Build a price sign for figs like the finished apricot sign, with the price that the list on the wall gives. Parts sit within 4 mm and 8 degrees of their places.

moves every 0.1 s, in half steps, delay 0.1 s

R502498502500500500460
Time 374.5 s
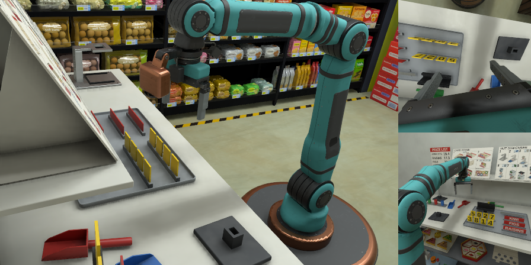C529 R502611469500600500577500437110

R499502513500506500460
R492508528500514498460
R484518555499524494460
R475526578498534492475
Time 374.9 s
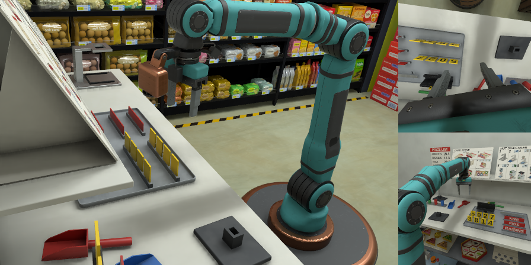C529 R500612473501600500573499431048

R470532593500542490500
R465534598500546490500
R461532597500546490500
R456532596500546492500
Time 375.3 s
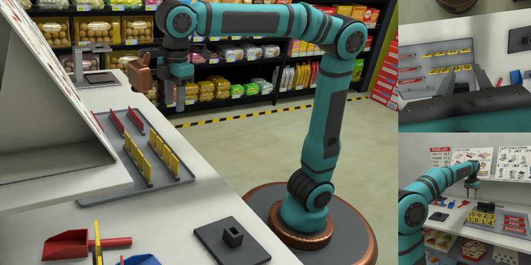C529 R495618487507600498555495417044

R452528595500546492500
R447524592500546492500
R442520589500546492500
R438518586502546489500
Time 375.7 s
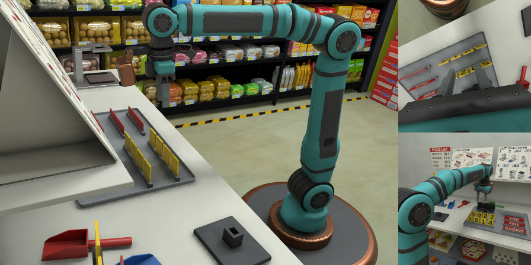C529 R486623503511599495530492405044

R430514582502546489500
R426508579500546490500
R420504574500546492500
R415502569500546492500
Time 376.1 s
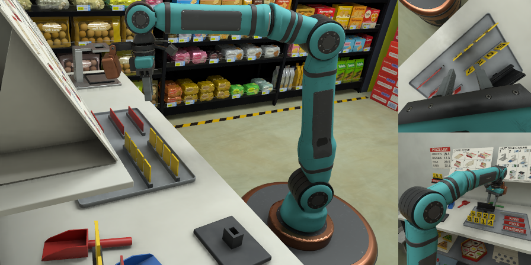C529 R472626519516598490498490400044

R411504557500546492500
R405510551500546490500
R403518543500546490500
R401528533500546490500
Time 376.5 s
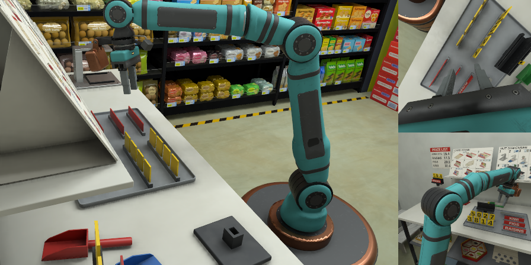C529 R457627527518597486473491404044

R403538522500546492500
R404546512500546492500
R408554503500546492500
R410560494500546490500
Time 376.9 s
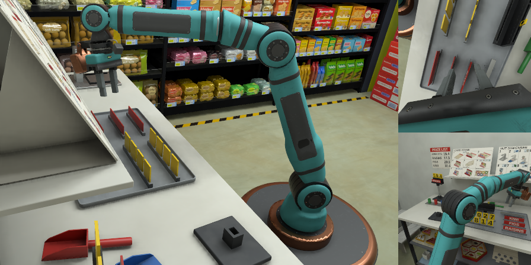C529 R440634531519596480447493415044

R415564487498546490500
R417568480498546490500
R421570477498546492500
R424570474500544492500
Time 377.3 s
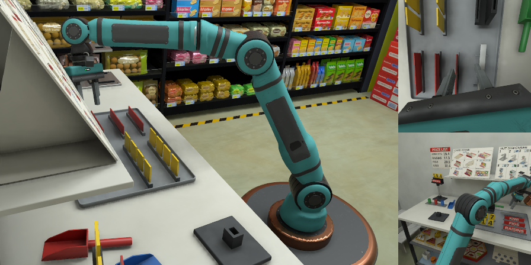C529 R423647528519595474423497436044

R435560476501536494500
R448546481499526496500
R469528489500514498500
hold
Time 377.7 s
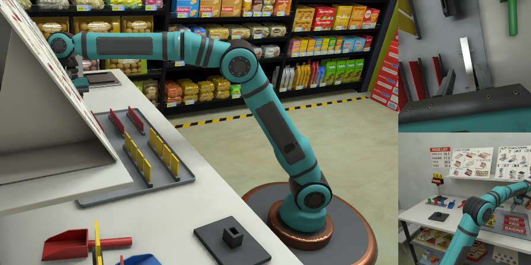C529 R413657525517594470413500451044

hold
R502496500
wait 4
R504492501
hold
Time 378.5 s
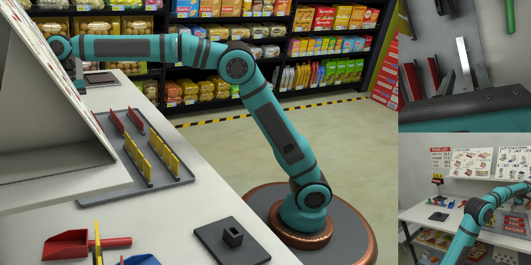C529 R412657524517594470413500451044

hold
R504496499
hold
hold
R505514495500500500492
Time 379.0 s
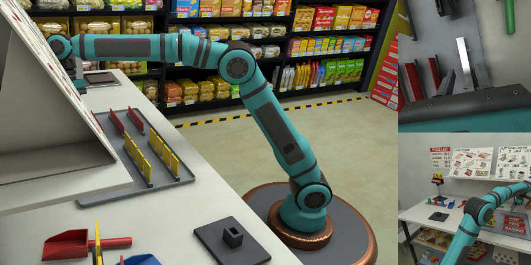C529 R412657524517594470413500451044

R509534488
R512556481
R514562478
R512556483
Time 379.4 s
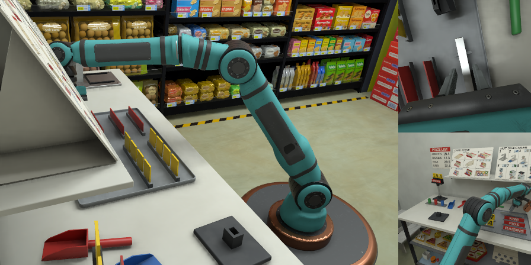C529 R414665521517594470413500451036

R509540488
R506522492
R505508497
hold
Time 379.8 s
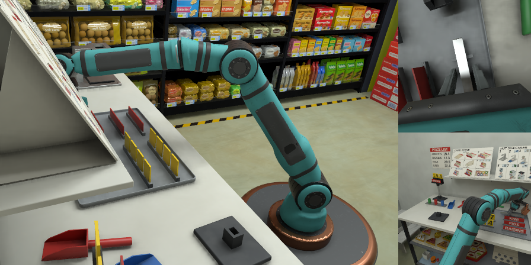C529 R414671520517594470413500451036

R502496502498500500464
R502496500
hold
hold
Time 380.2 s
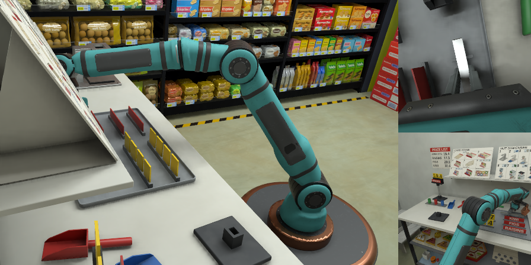C529 R414671520517594470413500451019

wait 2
R502474502
R504448501502502502500
R509418504511502512500
R518402506523504521500
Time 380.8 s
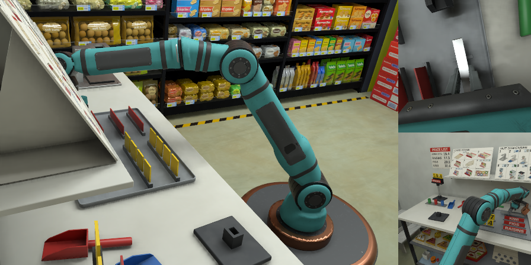C529 R414668520517594470413500451019

R545402506532504525500
R572410502537502526500
R597428494538500524500
R611442481538496524500
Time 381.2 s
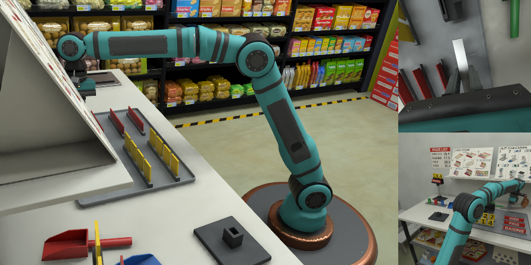C529 R422651520502599488412496453019

R614454468536492524500
R612460454536488524500
R608462444534484525500
R605466437533480527500
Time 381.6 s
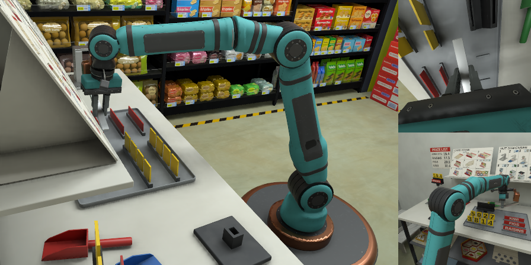C529 R442643515487599510415494447019

R599470432529478528500
R596472427527476529500
R591472424523474530500
R589474422521472530500
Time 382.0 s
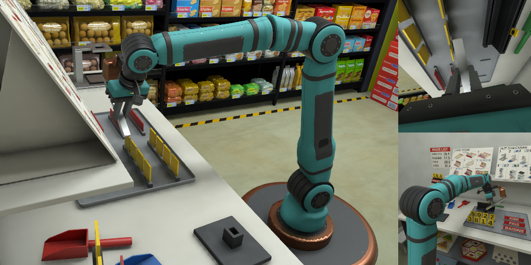C529 R456639504471593523423492437019

R587474425519470530500
R587474423517468529500
R585476423515466529500
R585478421513466530500
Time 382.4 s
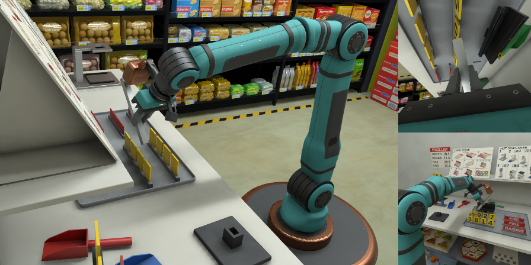C529 R473634489448581527439488422019

R583480424511464528500
R585482421511464528500
R585486421508462527500
R584490419508462527500
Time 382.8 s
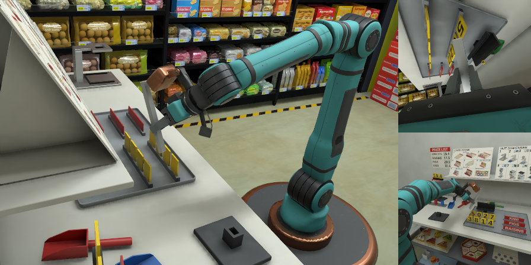C529 R487631476430568520460485410019

R582494420508460525500
R582498420507460523500
R582502420505458521500
R583504422505458521500
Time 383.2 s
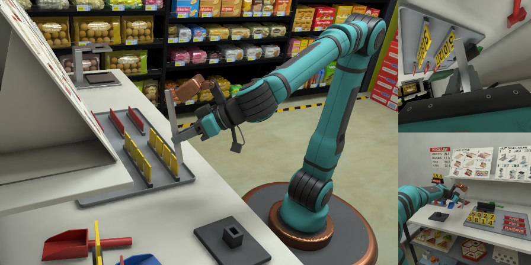C529 R500631463419557508481486403019

R584508419505458521500
R584512419504458519500
R586516417506456517500
R586518417506456517500
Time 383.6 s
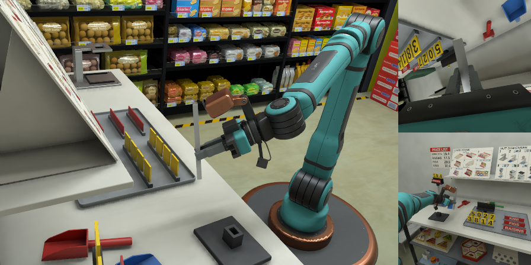C529 R516632447412545486510489401019

R588520416506454517500
R589522416506454515500
R588524418505456513500
R585520421505458511500
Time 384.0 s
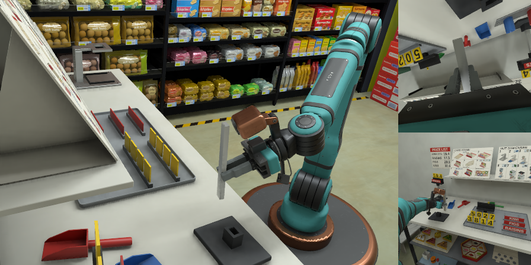C529 R531636432414537464537495407019

R569518435504468507500
R551512453503478505500
R529506475
hold
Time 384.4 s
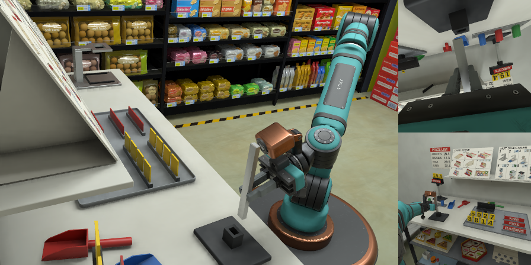C529 R542639422420534451552500415019

R502498498500498500500
R500498500
hold
R500498502
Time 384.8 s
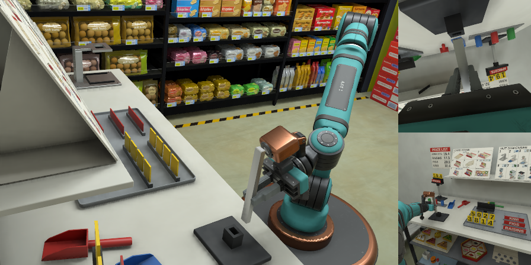C529 R544640421421534449554500416019

hold
R499498504
hold
R499498504
R498498502
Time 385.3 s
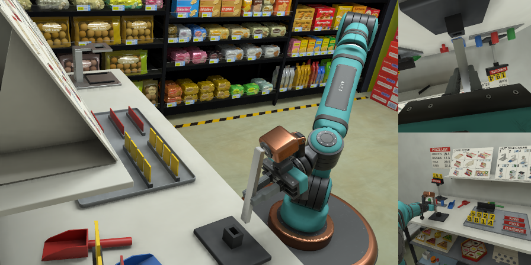C529 R544640421421534449554500416019

hold
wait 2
R488502494
R474506485
R467514481
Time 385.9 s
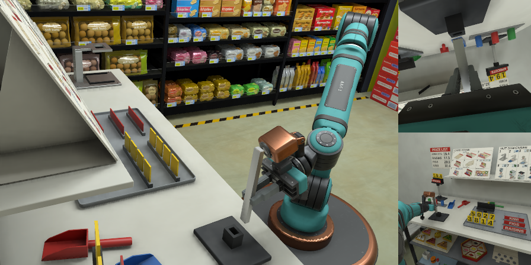C529 R542640421421534449554500416019

R469518482
R481520488
R490522494
R498524500
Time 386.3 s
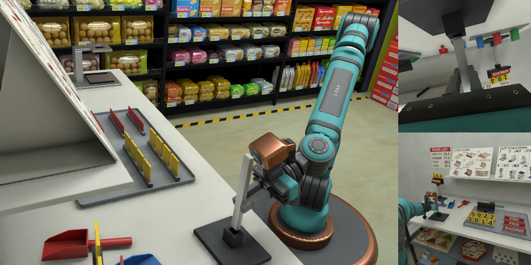C529 R538643417421535449554500416019

R500528502
R500534502
R500538502
R500534502
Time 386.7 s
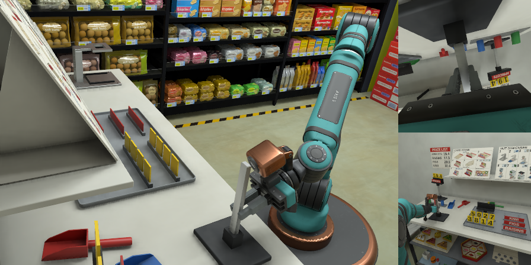C529 R537649417421534449554500416019

R500526502
R500514502
R500506502
hold
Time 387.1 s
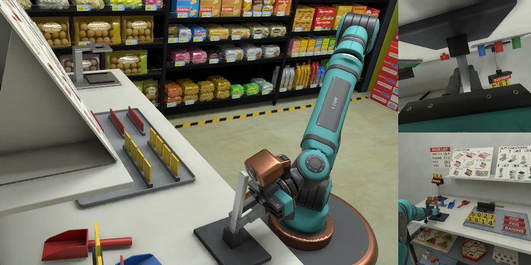C529 R537654417421534449554500416019

hold
R500498502500500500525
hold
hold
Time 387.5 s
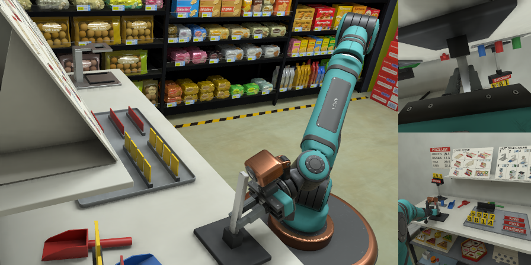C529 R537654417421534449554500416033

R500498502
R503496503
R517488512
R534474525
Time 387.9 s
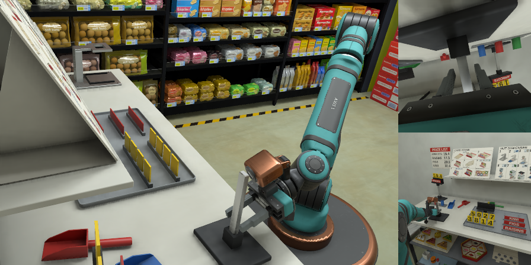C529 R537654417421534449554500416044

R549456544495506497500
R551444562491512496500
R522440577488524491500
R485442586487534489500
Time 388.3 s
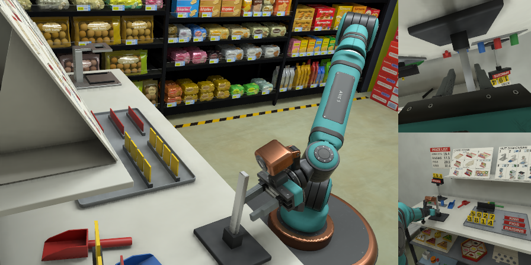C529 R545647425419534451551497414044

R452448585489542486500
R438456580491544486490
R431460575490544484500
R428464572490544484500
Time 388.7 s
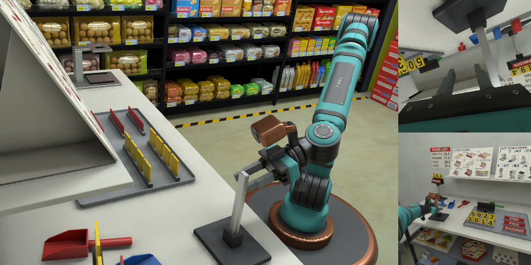C529 R537638439413538469529487405034

R423466569492544481500
R423470565494544481500
R422474561493544479500
R421476557493544479500
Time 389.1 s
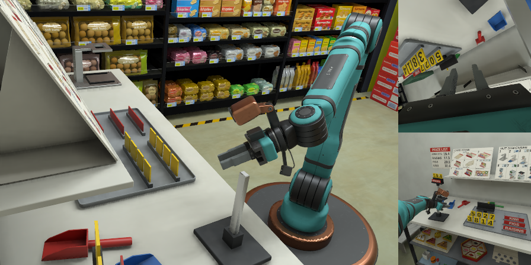C529 R525633451412547489502480402034

R418480554493544479500
R417482550493542477500
R416486544492542475500
R415488542492540475500
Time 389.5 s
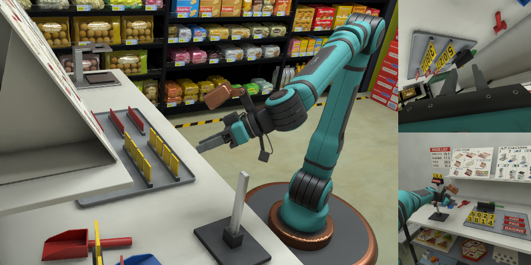C529 R512630459418557506478477405034

R413490540492540473500
R410492539490538474500
R410492535487536472500
R411492533487534472500
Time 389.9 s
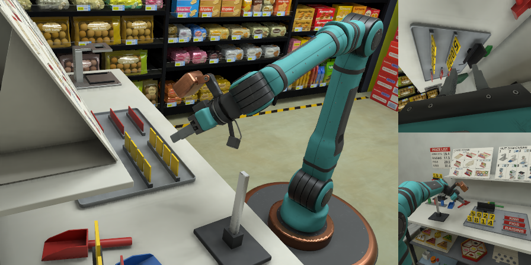C529 R495629466434572521450478416034

R409494531485534471500
R407496532483532471500
R404502528483530469500
R403504526480528468500
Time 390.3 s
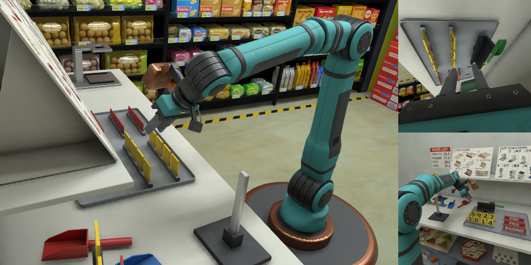C529 R481628471450583525433481428034

R400510521478524466500
R399516517476522467500
R398522513476518467500
R401528508474516467500
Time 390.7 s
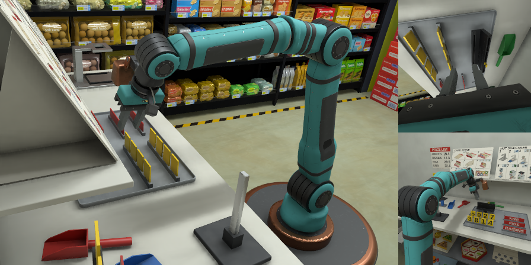C529 R462631475474595518419489443034

R404534502474512465500
R409536498474510467500
R425534497480506476500
R446526496486504485500
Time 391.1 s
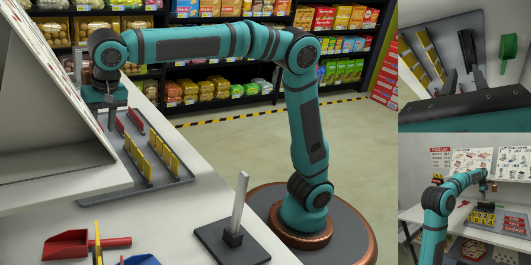C529 R445637475496600504413498450034

R473512498
hold
hold
hold
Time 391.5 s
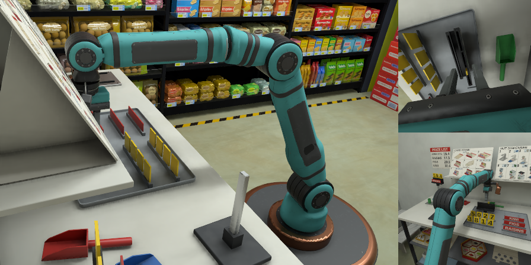C529 R439640475500600500413500451034

hold
hold
R506496499
hold
hold
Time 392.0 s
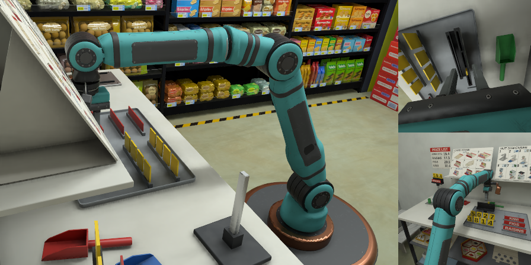C529 R439640475500600500413500451034

hold
R502498500
hold
R502502500500500500494
R502520500
R502544498
